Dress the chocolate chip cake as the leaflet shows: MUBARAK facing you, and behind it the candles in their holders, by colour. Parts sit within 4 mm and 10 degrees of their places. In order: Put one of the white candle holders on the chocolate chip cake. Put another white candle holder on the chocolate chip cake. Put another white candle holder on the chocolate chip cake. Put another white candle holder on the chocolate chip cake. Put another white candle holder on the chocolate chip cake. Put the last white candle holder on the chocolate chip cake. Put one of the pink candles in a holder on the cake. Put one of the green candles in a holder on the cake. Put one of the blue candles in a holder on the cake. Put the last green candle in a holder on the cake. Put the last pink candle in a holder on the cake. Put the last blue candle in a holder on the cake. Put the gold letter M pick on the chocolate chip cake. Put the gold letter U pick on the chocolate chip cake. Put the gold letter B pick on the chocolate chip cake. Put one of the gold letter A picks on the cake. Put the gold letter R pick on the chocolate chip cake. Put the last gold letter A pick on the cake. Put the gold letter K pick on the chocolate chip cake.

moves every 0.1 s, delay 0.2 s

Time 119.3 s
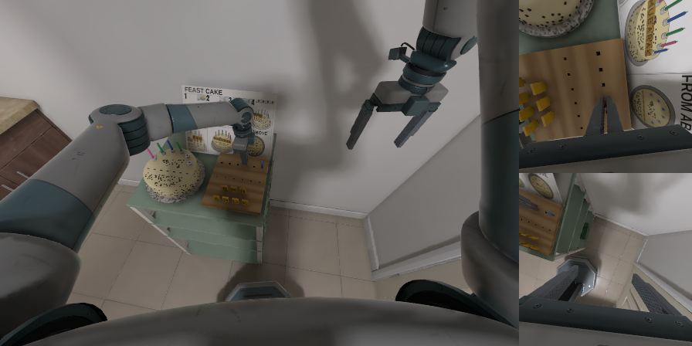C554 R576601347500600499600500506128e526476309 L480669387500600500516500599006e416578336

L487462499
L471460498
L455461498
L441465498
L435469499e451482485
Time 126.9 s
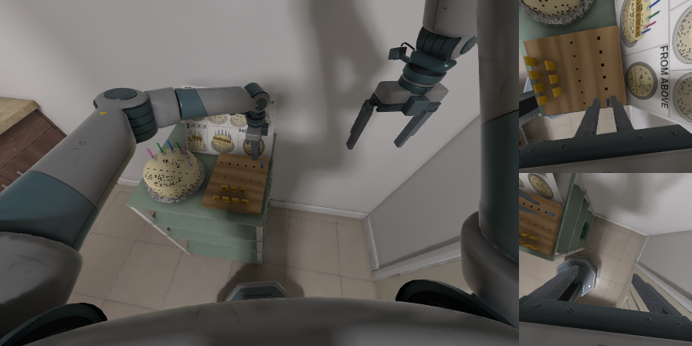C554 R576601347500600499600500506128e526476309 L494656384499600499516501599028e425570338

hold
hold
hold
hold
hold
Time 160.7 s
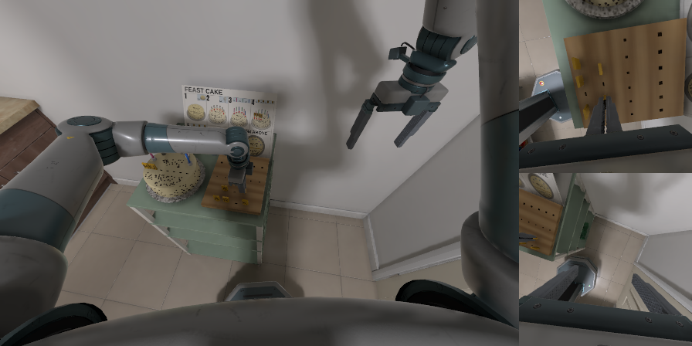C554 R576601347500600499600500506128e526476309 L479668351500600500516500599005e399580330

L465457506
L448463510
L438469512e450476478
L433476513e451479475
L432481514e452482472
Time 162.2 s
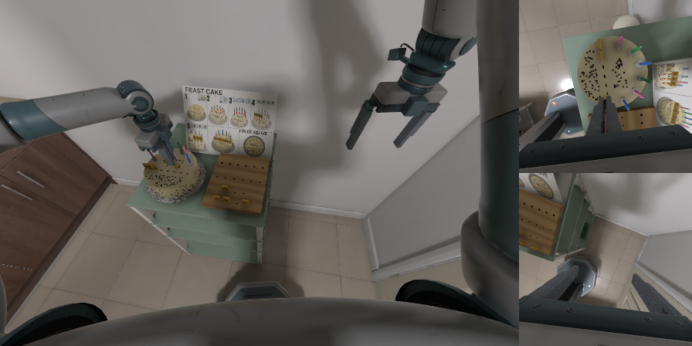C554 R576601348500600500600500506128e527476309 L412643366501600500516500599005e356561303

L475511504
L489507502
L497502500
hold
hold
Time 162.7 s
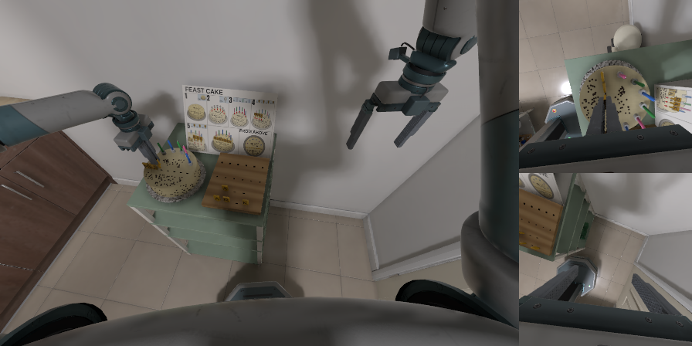C554 R577601348500600499600500506128e527476309 L395647369500600500516500599005e352561298

hold
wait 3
L502498499
hold
hold
L502499499
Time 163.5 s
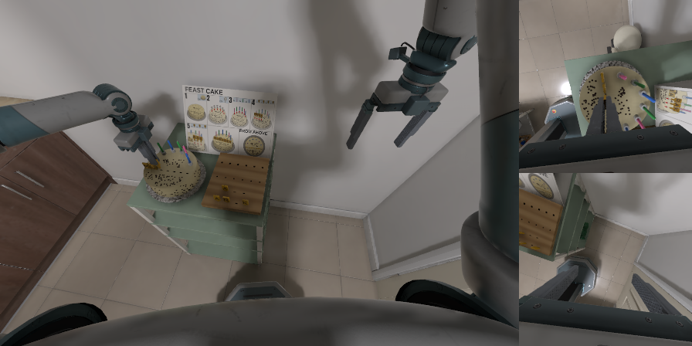C554 R577601348500600499600500506128e527476309 L395647369500600500516500599005e352561298

L502502499
L501504499
L501505499
L501505499
L501506499
L501506498
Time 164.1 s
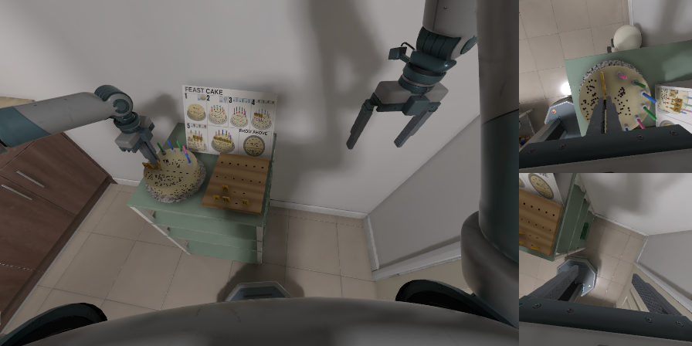C554 R576601348500600499600500506128e527476309 L395648369500600500516500599005e352562298

L501506498
L501506499
L501505499
L501505499
L501505499
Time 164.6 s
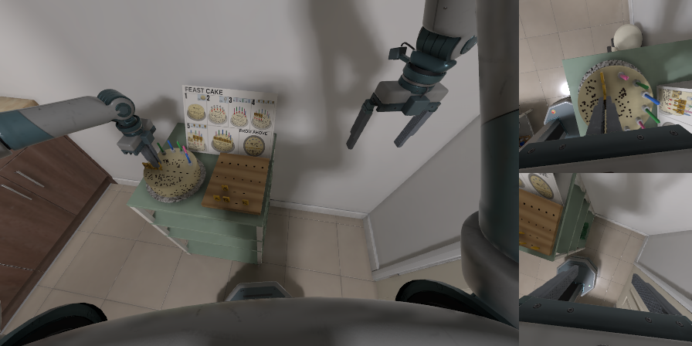C554 R576601348500600499600500506128e527476309 L395651369500600500516500599005e352563298

L501506499
L501506499
L501506499
L502505499
L502504499
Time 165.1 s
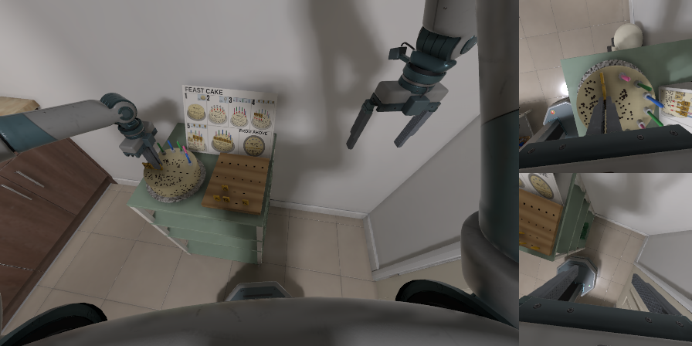C554 R576601348500600499600500506128e527476309 L395654369500600500516500599005e352565299

hold
L501500499
hold
hold
L501500499500500500521
hold
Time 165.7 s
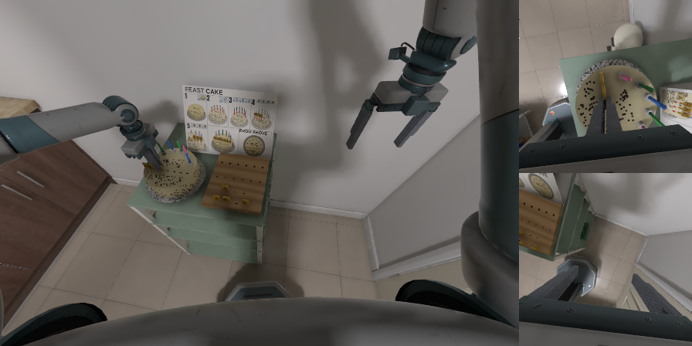C554 R576601348500600500600500506128e526476309 L395656369500600500516500599005e353566299

hold
hold
L501493499
L501483499
L506475497
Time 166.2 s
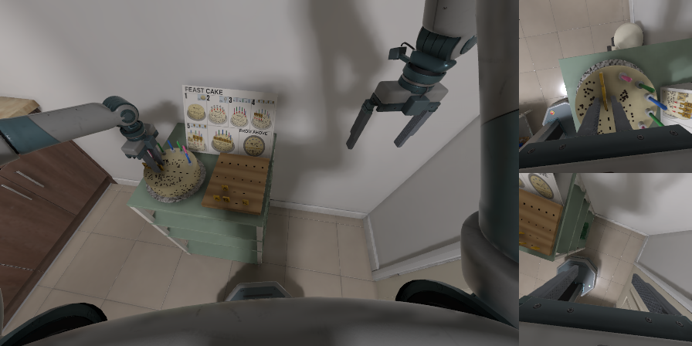C554 R576601348500600499600500506128e527476309 L395656369500600500516500599026e353566299

L515472492
L529476485e502489504
L545483479e507492510
L557492473
L564499470
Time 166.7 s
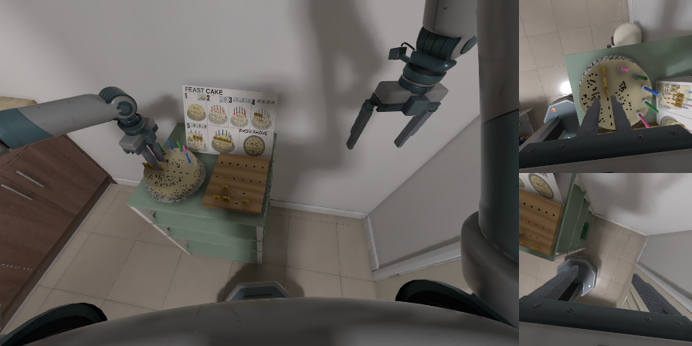C554 R577601348500600499600500506128e527476309 L401648367500600500516500599026e352563298

L566504469
L566508469
L565512469e528512527
L565515468e531514528
L563518470e533516528
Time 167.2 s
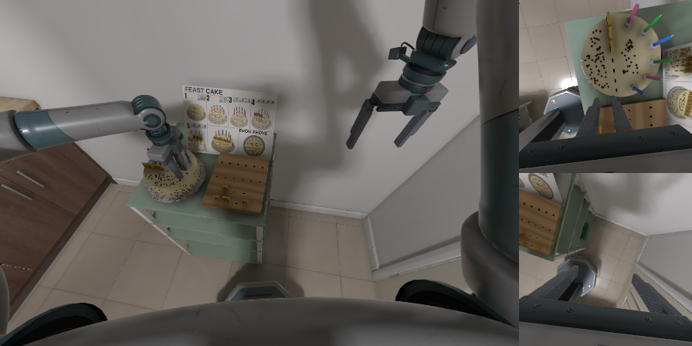C554 R576601348500600499600500506128e526476309 L426648355500600500516500599026e358563305

L560521471e536521527
L550523476e532522522
L536523482e525520515
L521518489
hold
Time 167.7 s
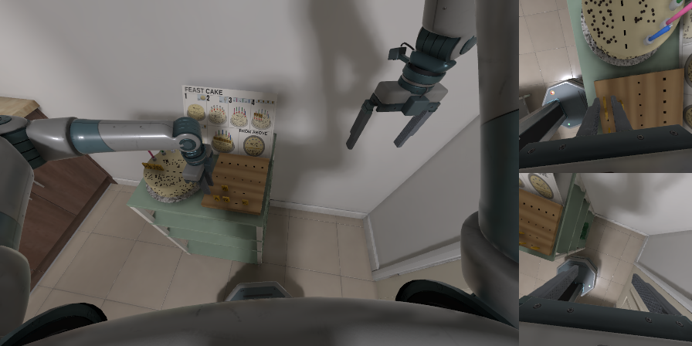C554 R576601348500600499600500506128e526476309 L450657344500600500516500599026e371570316

hold
L501500499
hold
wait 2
L500509499
L500518499
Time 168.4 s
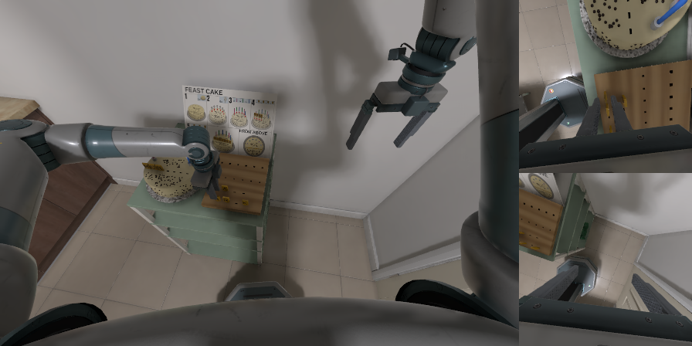C554 R576601348500600499600500506128e526476309 L454661342500600500516500599026e375574319

L500524499
L501522499
L501515499
hold
hold
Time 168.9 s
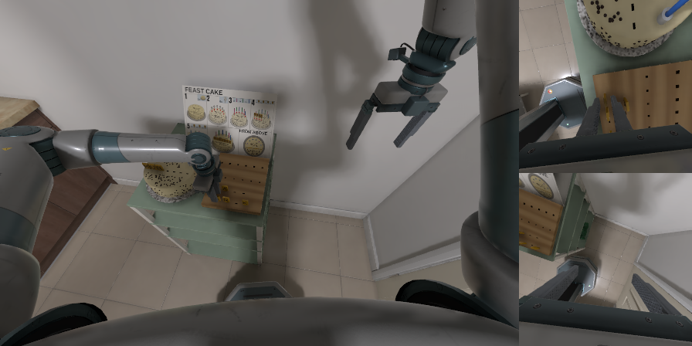C554 R576601348500600499600500506128e526476309 L454668342500600500516500599026e376579318

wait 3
L500499499
hold
L499499499
hold
hold
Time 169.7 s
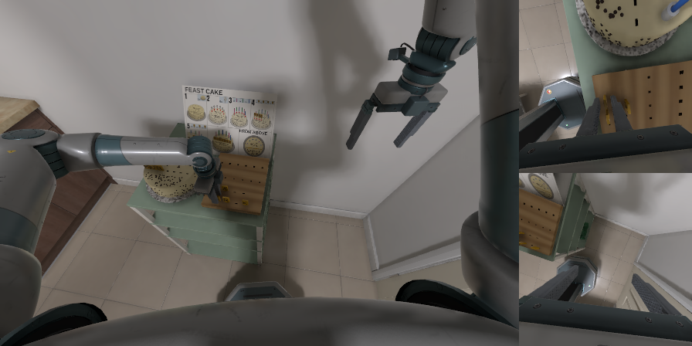C554 R576601348500600499600500506128e526476309 L454670342500600500516500599026e376580318

hold
L501499499500500500474
hold
hold
hold
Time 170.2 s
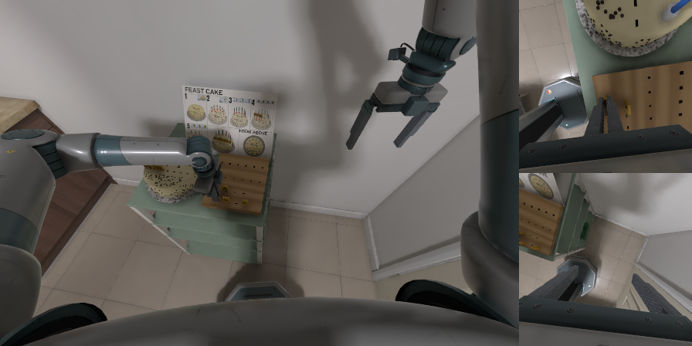C554 R576601348500600499600500506128e526476309 L454670342500600500516500599005e376580318

L501498499
L500490499
L500480499
L496468501e493480501
L491460504e490473500
L477457511
L464459517
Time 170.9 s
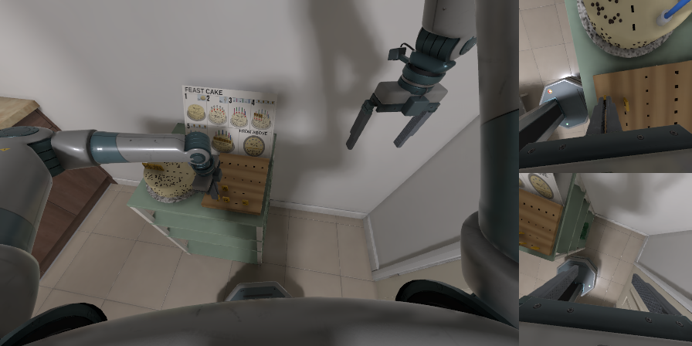C554 R576601348500600499600500506128e526476309 L454665342500600500516500599005e375577318

L451465523
L444471526
L441477528
L440482529e476485478
L440486530e479486480
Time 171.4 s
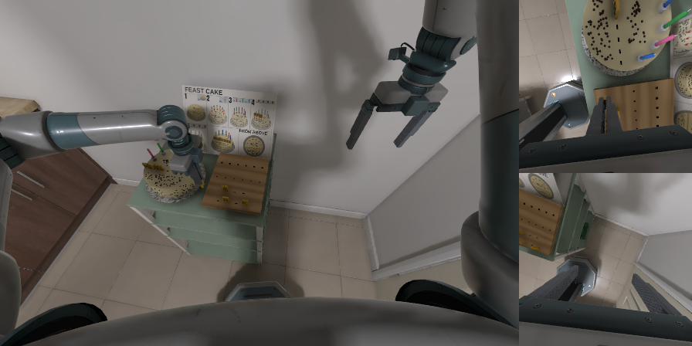C554 R576601348500600499600500506128e526476309 L439649350501600500516500599005e364566311

L440490530
L442495529
L447501526
L459507520
L473511513
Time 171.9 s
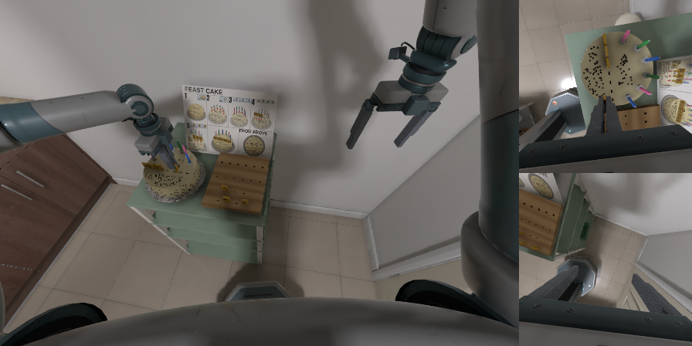C554 R576600348500600499600500506128e526476309 L413643362501600499516500599005e355560302

L487509506
hold
L500500500
L501499499
hold
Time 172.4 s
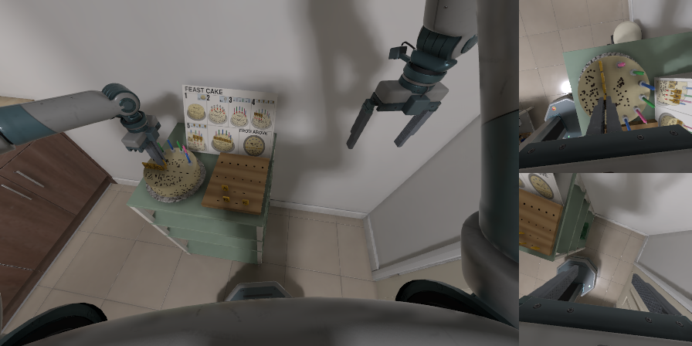C554 R577600348500600499600500506128e527476309 L402647368500600500516500599005e353562300

hold
L501500499
L501502499
L501504499
L501505499
L501506499
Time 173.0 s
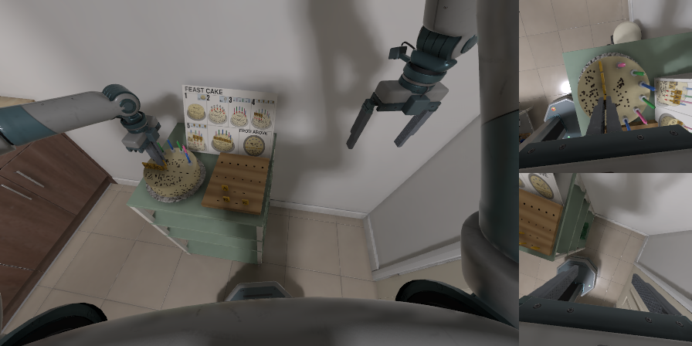C554 R576600348500600499600500506128e526476309 L401647368500600500516500599005e353562300

L501506499
L501506499
L501505499
L501505499
L501505499
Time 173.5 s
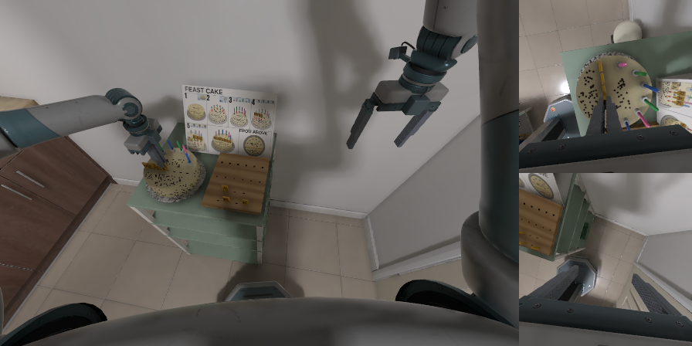C554 R576600348500600499600500506128e526476309 L401650368500600500516500599005e354563300

L501506499
L501506499
L501506499
L501506499
L501506498
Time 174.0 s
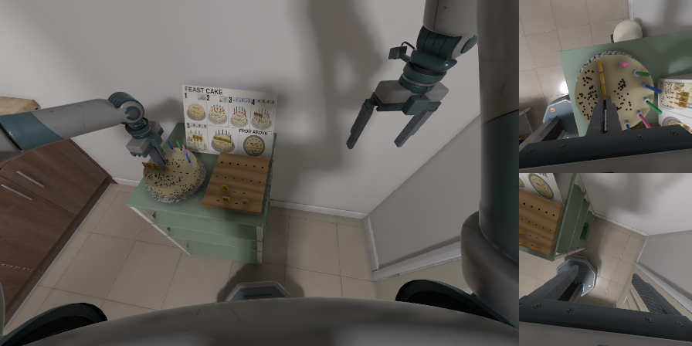C554 R576600348500600499600500506128e526476309 L401653368500600500516500599005e354565300

L501506498e503501503
L501504499
hold
L501501499
hold
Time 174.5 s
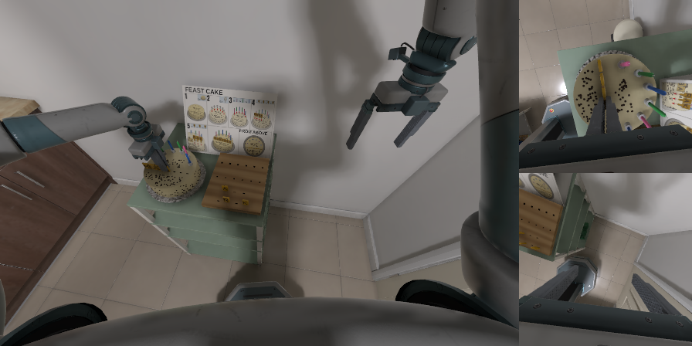C554 R576601348500600500600500506128e527476309 L401656368500600500516500599005e354566301

hold
L501499499
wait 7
L501499499500500500521
hold
hold
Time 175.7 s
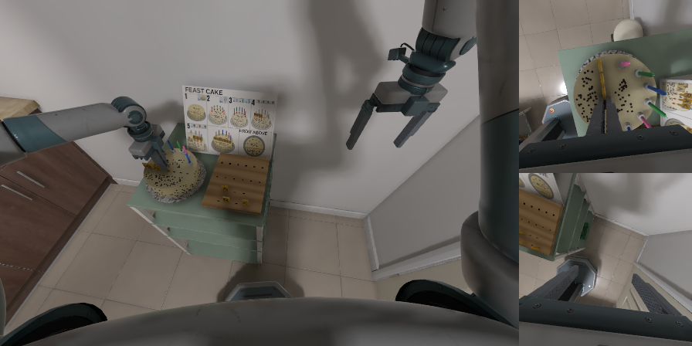C554 R576601348500600499600500506128e527476309 L401656368500600500516500599005e354566301

hold
L501496499
L501489499
L503482498
L508476496
L517476491
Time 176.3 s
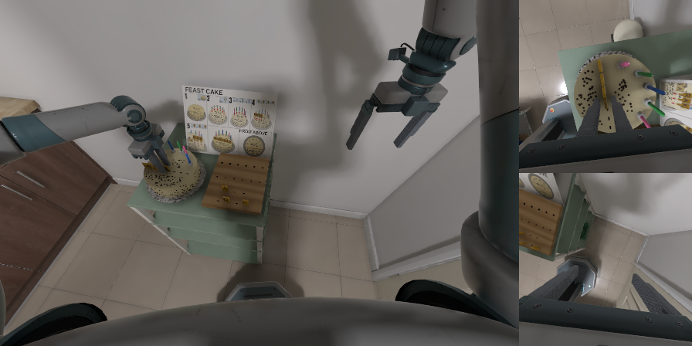C554 R576601348500600499600500506128e527476309 L401655368500600500516500599026e354566301

L531480485
L545486480
L555493475e515500517
L560499473e519502521
L561503472e522504523
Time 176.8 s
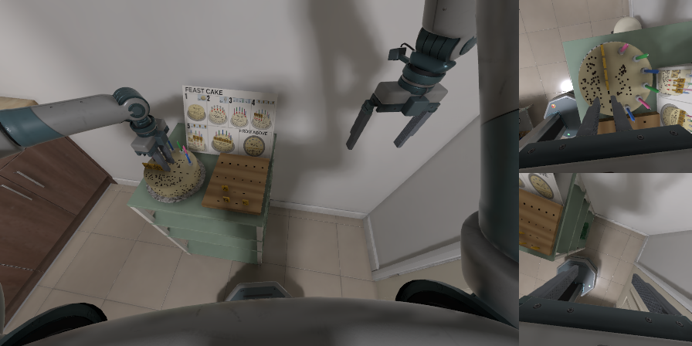C554 R577601348500600499600500506128e527476309 L412647364500600500516500599026e355563302

L561507472500500500500
L560509472
L559512471
L559514472
L558516473e537518526
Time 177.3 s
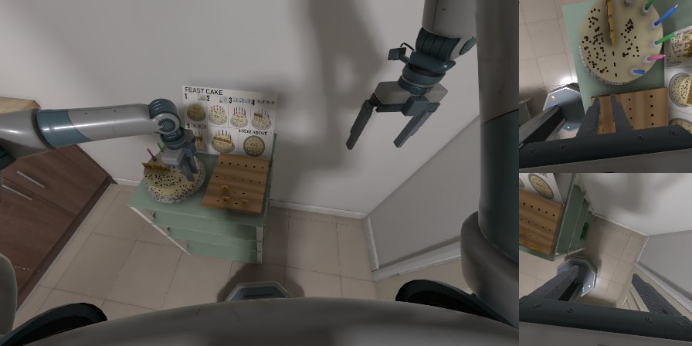C554 R576601348500600499600500506128e526476309 L437649353500600500515500599026e363565311

L555519475e538517525
L548521478
L536521483
L522519488
L511511494
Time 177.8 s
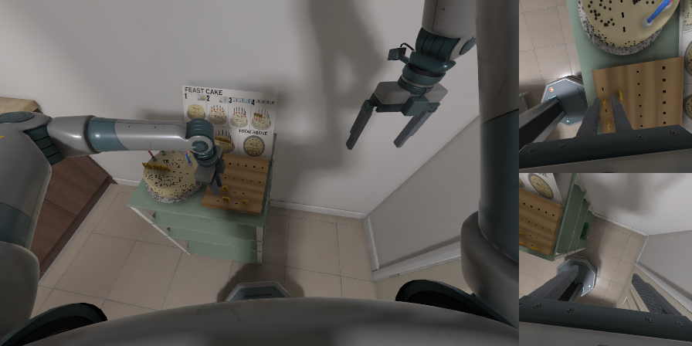C554 R576601348500600499600500506128e526476309 L459657343500600500516500599026e378572321

hold
hold
hold
L500501499
L501509499
L501517499
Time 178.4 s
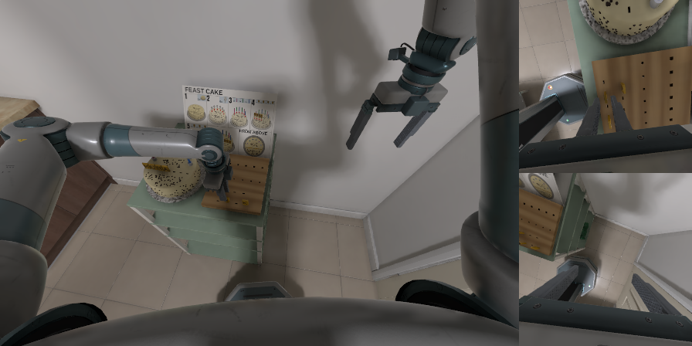C554 R576601348500600499600500506128e526476309 L463661341500600500516500599026e382576323

L501522499
L500522499
L500515499
hold
hold
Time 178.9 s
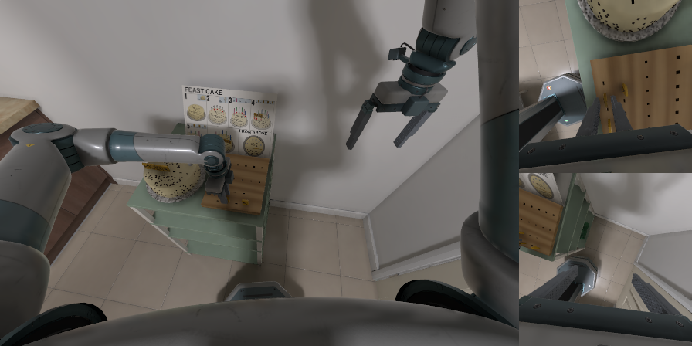C554 R576601348500600499600500506128e526476309 L463668341500600500515500599026e383580322

hold
hold
L500499499500500500474
hold
hold
hold
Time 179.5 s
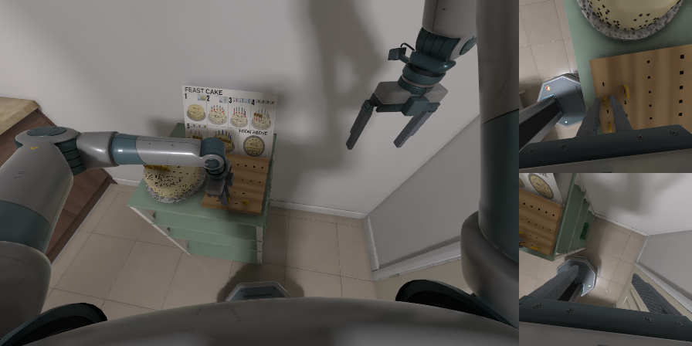C554 R576601348500600499600500506128e526476309 L463670341500600500516500599020e383582322

L501494499
L501485499
L498474500e497483503
L494466502
L483462508
